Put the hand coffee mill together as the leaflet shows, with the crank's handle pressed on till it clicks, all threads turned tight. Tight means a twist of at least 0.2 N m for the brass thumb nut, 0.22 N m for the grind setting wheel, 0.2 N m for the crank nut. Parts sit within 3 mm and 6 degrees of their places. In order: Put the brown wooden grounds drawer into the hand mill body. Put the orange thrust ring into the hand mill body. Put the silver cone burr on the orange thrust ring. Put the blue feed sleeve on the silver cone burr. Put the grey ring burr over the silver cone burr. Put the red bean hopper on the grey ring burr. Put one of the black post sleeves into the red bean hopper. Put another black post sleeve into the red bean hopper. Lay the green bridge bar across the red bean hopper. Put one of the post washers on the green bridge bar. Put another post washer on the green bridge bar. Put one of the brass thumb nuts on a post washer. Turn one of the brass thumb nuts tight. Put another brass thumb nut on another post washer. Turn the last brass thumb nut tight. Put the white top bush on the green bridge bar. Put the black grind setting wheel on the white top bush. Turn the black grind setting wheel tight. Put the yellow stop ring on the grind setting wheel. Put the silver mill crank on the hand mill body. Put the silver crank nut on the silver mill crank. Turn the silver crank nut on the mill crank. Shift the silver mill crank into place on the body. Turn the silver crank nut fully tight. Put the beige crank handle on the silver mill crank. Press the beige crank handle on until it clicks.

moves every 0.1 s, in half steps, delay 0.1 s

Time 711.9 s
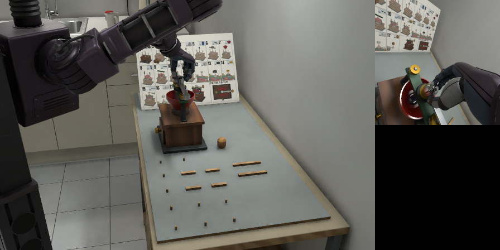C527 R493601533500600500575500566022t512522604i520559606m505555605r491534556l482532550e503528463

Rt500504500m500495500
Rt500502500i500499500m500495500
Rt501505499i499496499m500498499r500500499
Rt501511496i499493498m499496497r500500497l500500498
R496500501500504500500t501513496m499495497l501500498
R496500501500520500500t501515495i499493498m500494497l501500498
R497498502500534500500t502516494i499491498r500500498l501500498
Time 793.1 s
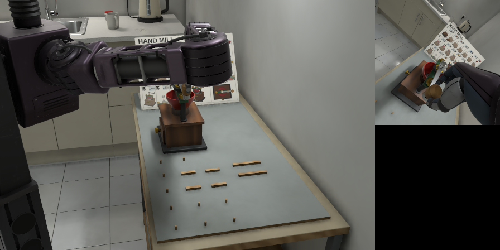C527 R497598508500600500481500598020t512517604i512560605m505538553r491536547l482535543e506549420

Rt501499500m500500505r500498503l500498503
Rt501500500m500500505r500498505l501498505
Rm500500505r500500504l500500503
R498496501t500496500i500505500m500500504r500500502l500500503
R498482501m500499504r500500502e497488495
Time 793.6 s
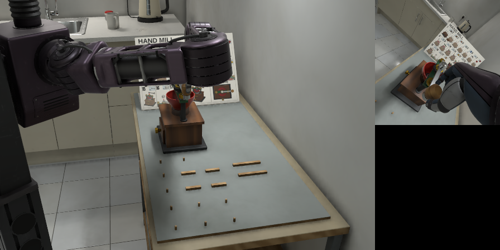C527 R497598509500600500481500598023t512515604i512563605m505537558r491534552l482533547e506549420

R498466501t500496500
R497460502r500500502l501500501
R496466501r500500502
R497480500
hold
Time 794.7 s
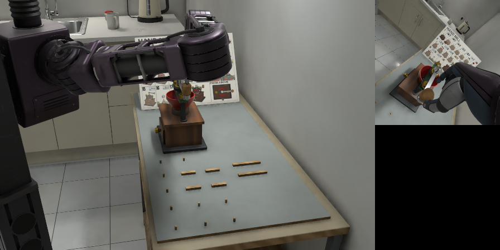C527 R497590508500600500481500598027t529518605i513579605m505537573r492533559l482533551e505546420

Rt529557466i507539479m499585520r493567538l489537537
Rt498556462i507522486m500580493r494583512l483567518
Rt487536475i504510492l486561496
Rt487516490i502504497l492531487
Rt496499502i498492507m500495504r501504497l497508493
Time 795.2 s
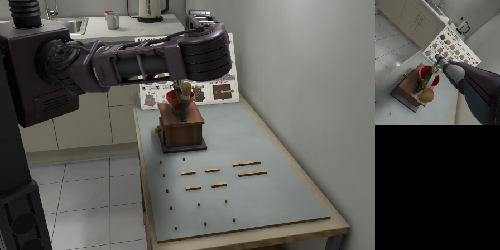C527 R497590508500600500481500598023t551585562i521616586m504626588r485614589l466596578e505546420

Rt497487509i493466521m499460519r501481510l500493505
Rt491475511i493439521m500423504r504438508l507464512
Rt481466506i495439511m501422471r505422477l515438494
Rt474463498i499456500m502452460r505443456l514446471
Rt481474496m501485473l515474464
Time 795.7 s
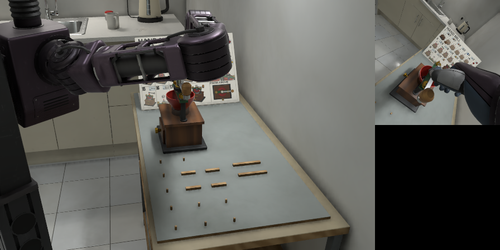C527 R497590508500600500481500598000t535558573i513553608m504543582r490542583l469544581e505546420

Rt488485496
Rm500499495
Ri500497499
R498510501t498499499
R498518501l500500499
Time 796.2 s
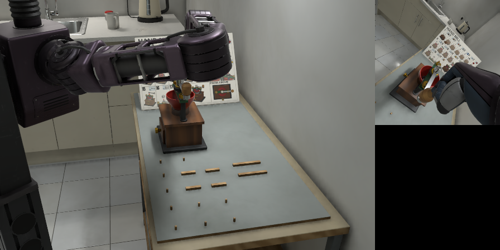C527 R497590508500600500481500598000t519538569i514541605m505536563r492534556l481533551e505546420

R498520501
R498514501
R498516501i500499500
R500518500i500501501
hold
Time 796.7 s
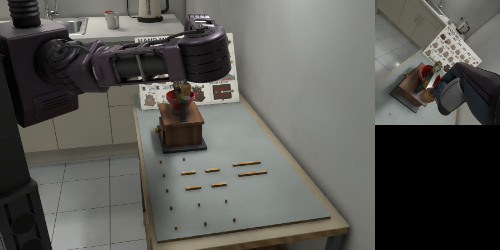C527 R497593509500600501482499598000t517537568i515537603m505536563r492534556l481533550e506547420

Ri499504502
R499516498i499503501
Ri499504502
hold
R499506498
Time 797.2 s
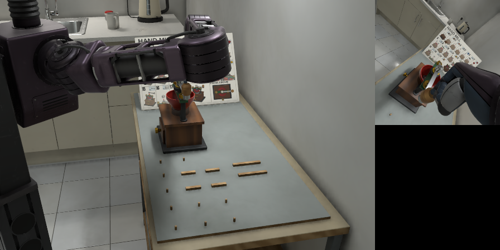C527 R497593509500600501482499598000t517537568i515537603m505536563r492534556l481533550e506548420

R499494498i499507502
R499488498i499507502
Ri499506502
Ri500499500
hold
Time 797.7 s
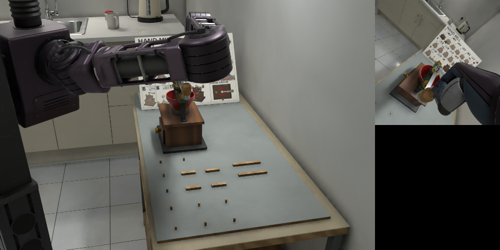C527 R497591509499600500481500598000t517537568i514545606m505536563r492534556l481533550e506547420

R498498501i501496499
hold
Rt500500508i499507502
Rt498492526i497524503
Rt496470535i498539501l501500500
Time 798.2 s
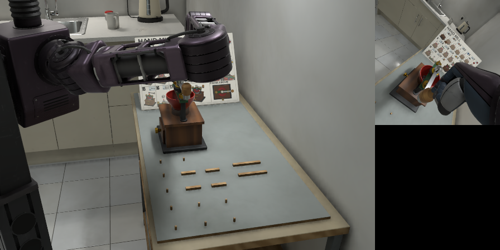C527 R497591509500600500481500598000t517536578i513549607m505536563r492534556l481533550e506547420

Rt496455526i500539497
Rt498464511i501528495
Rt499479500
Rt500491498
hold
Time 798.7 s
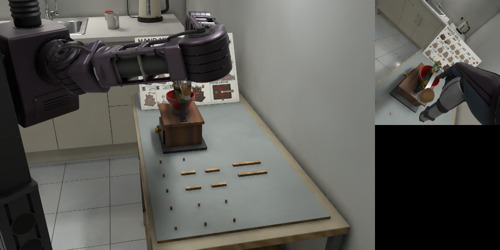C527 R497591509500600500481500598055t513493604i513585605m505536563r492534556l482533550e506547420

hold
Rt499513501i499490500
Rt499517501i499488500
Ri500489500
Rt500502500i501500500
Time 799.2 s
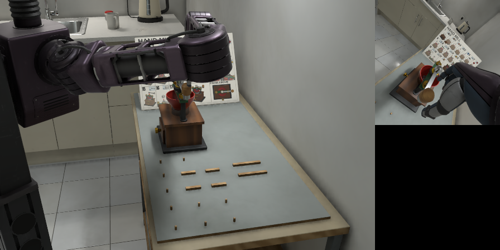C527 R497591509500600500481500598040t512503605i512575605m505536563r492534556l482533550e506547420

Rt501508500i501492500m500500499r500500499l500500499
Rt501504500i500498500r499500500l501500500
Rt501510500i500492500r500500499l501500499
Rt499499500i499501500r500500501l500500501
R497504500t499500500i500499500m500500501
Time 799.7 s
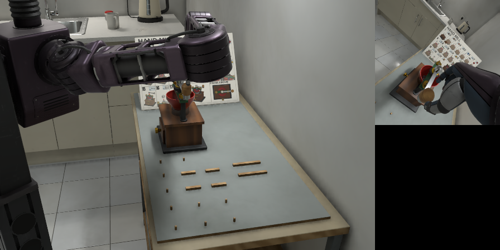C527 R497591509500600500481500598028t513512605i513569606m505536562r492533555l482533549e506547420

R497516500t500505499i500494499m500501500r500500499l500501500
R499528498t500501500i500499500r500501500l501500500
R500534500t500508499i500492499m500500499r500500499l500500499
R500528500t500498500i500501500m500500501r500500501l500499500
R497516500t500498500
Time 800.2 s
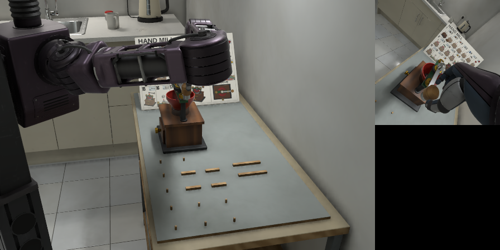C527 R498597508500600500481500598022t513516604i513563605m505537562r492534555l482533550e506549420

Rm500500501
hold
Rt500505500i500495500
Ri500495500
Rt500505500i500495500
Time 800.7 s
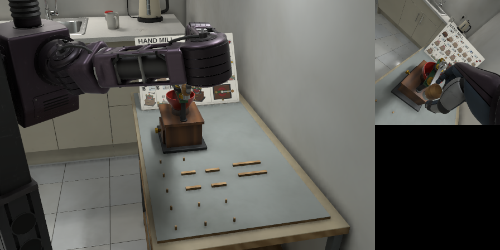C527 R497598508500600500481500598023t513514604i513564605m505537563r492534556l482532550e506550420

Rt500504500i500496500
Rt500504500i500496500
Ri500496500
Rt500504500i499500500
Rt500502500i500497500
Rt501508498i501491498m500500498r500500498l500501499
Rt501514496i502485496m500500497l501500498
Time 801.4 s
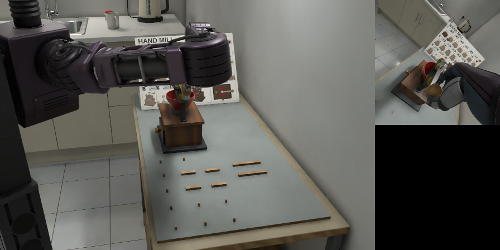C527 R497598508500600500481500598014t513521604i513559605m505537561r492534555l482533549e506550420

Rt501515496i502484495r500500497l501500498
Rt501516496i502483495m500500497l501500498
Rr500500498l501500498
Rm500500497r500500498l500500498
Rr500500498l500500498
hold
R498498501m500500498r500500498l500501498
R498494501
hold
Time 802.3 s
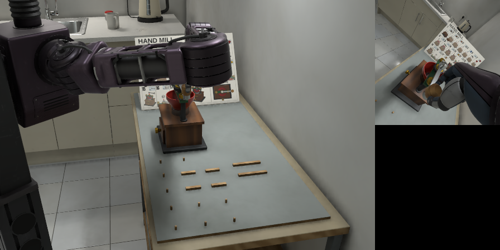C527 R497598508500600500481500598014t513521604i513558605m505537556r492533550l482533544e506550420

Rm500500498r500501498l500501499
hold
hold
R497500500m500501499r499501499l500501499
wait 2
R498498501
Rt501511497i502489497r500501500
Rt500503499i500497499r500501500
Rt500499500i500501500r500499500
Rt500497500i500503500r500499500
Rt500494500i500505500
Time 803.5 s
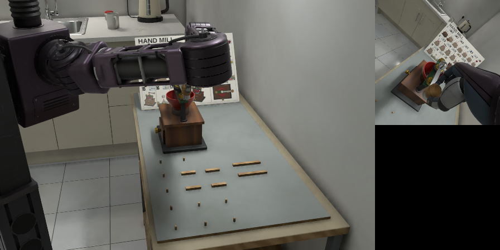C527 R497598508500600500481500598017t513519604i513560605m505538553r491535547l482535542e506550420

Rt500492500i500507500m500499504r500499502l500499501
Rt500495500i500504500m500498506r500499505l500498504
Rm500499506l501497504
Rm500500505l501499505
Rm500501504r500500502
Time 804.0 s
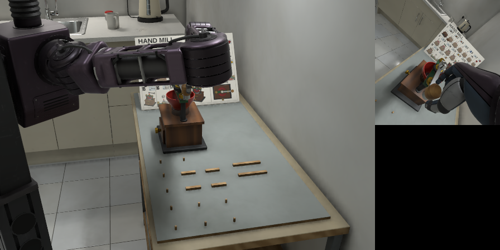C527 R497597508500600500481500598025t513513604i513566605m505536559r492533552l482533546e506550420

Rr500500502
Rl500500502
Rr500500502
hold
R498484501
R497462502
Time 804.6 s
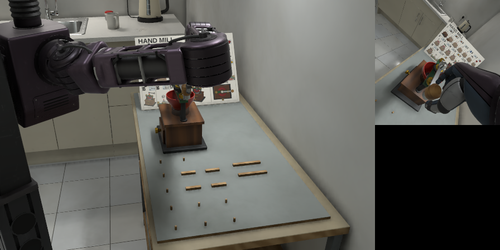C527 R498597508500600500481500598026t513513604i513566605m505537562r492533555l482533550e506549420

R497436502
R497420502
R498422501
R498440501
R498464501
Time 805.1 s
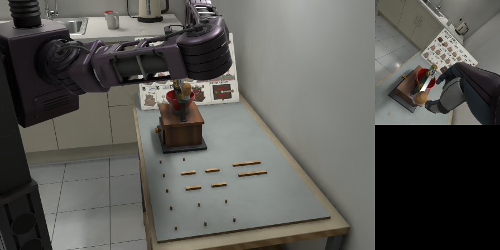C527 R497582508500600500481500598026t513513604i513566605m505537562r492534555l482533550e505546420

R498482501
hold
hold
hold
hold
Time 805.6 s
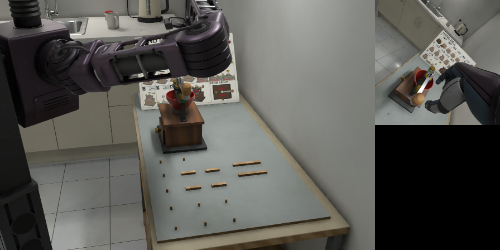C527 R498579508500600500482500598026t513513604i513566605m505537562r492534555l482533550e505544420

hold
hold
hold
hold
hold
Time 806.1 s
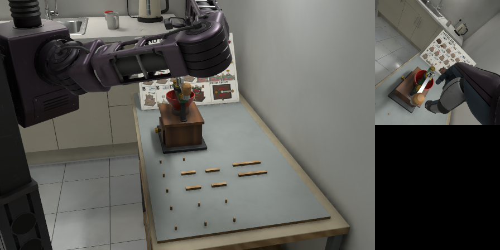C527 R497579508500600500481500598026t513513604i513566605m505537562r492534555l482533550e505544421

done
